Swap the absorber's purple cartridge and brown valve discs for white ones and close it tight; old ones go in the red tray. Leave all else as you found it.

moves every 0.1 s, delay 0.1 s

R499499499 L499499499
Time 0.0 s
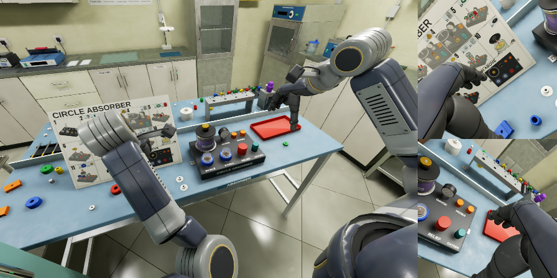C541 R557573355500600500474500597096t515488623i521606624m504606625r487607622l472604602e611569289 L451599332500600500526500403096t515512623i521394624m504394625r487393622l472396602e498597266 E484541

L499500499
hold
R499500498e500499499 Le500499497
Re501499498 Le499498496
Re501498497 Le499498495
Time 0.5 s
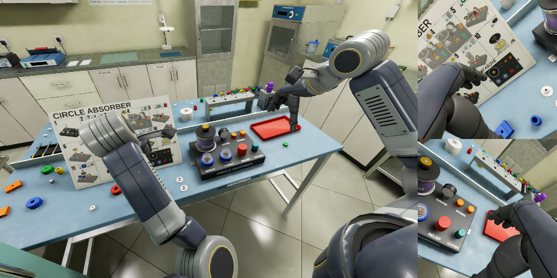C541 R557575355500600500474500597096t515488623i521606624m504606625r487607622l472604602e611571288 L451601332500600500526500403096t515512623i521394624m504394625r487393622l472396602e497599265 E484541

Re501498497 Le499497494
Re501497497 Le499496493
Re501496496 Le499496492
Re501496495 Le498495491
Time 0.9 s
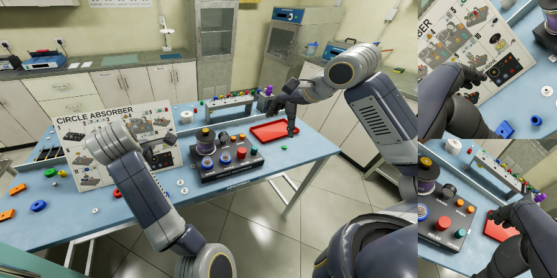C541 R557581355500600500474500597096t515488623i521606624m504606625r487607622l472604602e611575287 L451607332500600499526500403096t515512623i521394624m504394625r487393622l472396602e497603262 E484541

Re500496495 L499500498e498494490
Re500495495 Le497494490
Re500495494 Le497493489
Re500494493 Le497492489
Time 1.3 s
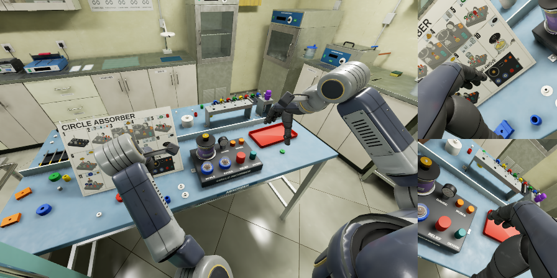C541 R557590355500600500474500597096t515488623i521606624m504606625r487607622l472604602e611581284 L451615331500600499526500403096t515512623i521394624m504394625r487393622l472396602e496608258 E484541

Re500494493 Le496492489
Re499494493 Le496492489
Re499494493 Le496491489
Re498494493 Le495491489
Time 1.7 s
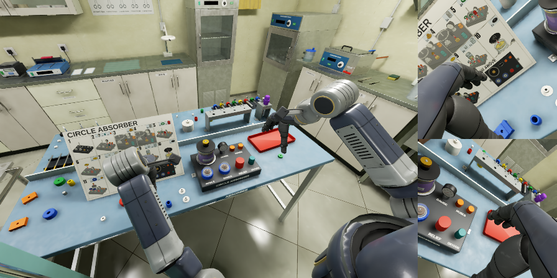C541 R557599355500600500474500597096t515488623i521606624m504606625r487607622l472604602e611587281 L451624331500600499526500403096t515512623i521394624m504394625r487393622l472396602e494613253 E484541

Re498493493 Le495491489
Re498493493 Le495490489
Re498493493 Le495490489
Re497493493 Le495489490
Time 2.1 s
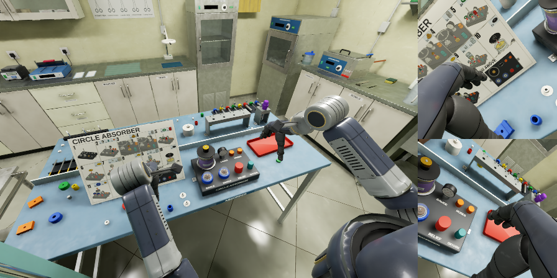C541 R557608355500600500474500597096t515488623i521606624m504606625r487607622l472604602e610593278 L451634331500600499526500403096t515512623i521394624m504394625r487393622l472396602e492618248 E484541

Re497493493 L499499499e494489490
Re497492493 Le494489490
Re498493494 Le495490492
Re498494495 Le497492494
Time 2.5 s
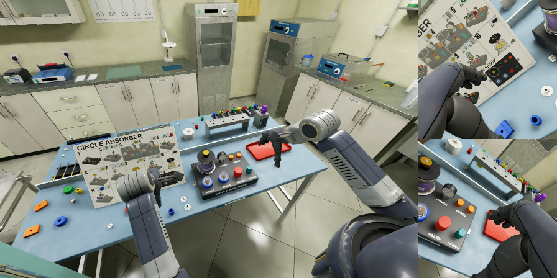C541 R557616355500600500474500597096t515488623i521606624m504606625r487607622l472604602e609598275 L451642332500600500526500403096t515512623i521394624m504394625r487393622l472396602e489622244 E484541

Re498495496 Le497493495
R499498499
Re499497499 Le499496498
hold
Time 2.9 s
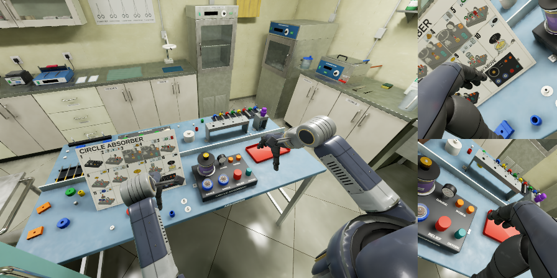C541 R557620355500600500474500597096t515488623i521606624m504606625r487607622l472604602e609600274 L451645332500600500526500403096t515512623i521394624m504394625r487393622l472396602e488623242 E484541

hold
hold
hold
L499498499e495502499
Le483510498
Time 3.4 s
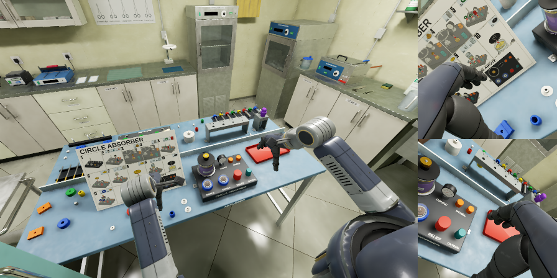C541 R557620355500600500474500597096t515488623i521606624m504606625r487607622l472604602e608600273 L451646332500600500526500403096t515512623i521394624m504394625r487393622l472396602e487624242 E484541

Le473517497
R499499498 Le470518498
Le471515499
L500499499e473513499
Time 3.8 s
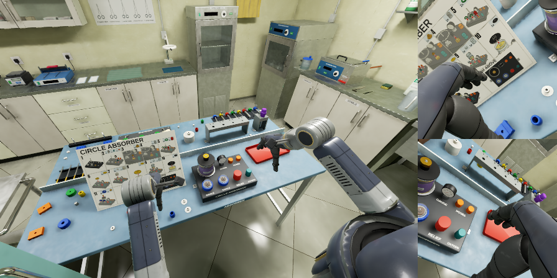C541 R557621355500600500474500597096t515488623i521606624m504606625r487607622l472604602e609600273 L451646332499600499526500403096t515512623i521394624m504394625r487393622l472396602e475632241 E484541

Le475510500
Le477509501
Le478507501
Le479506501
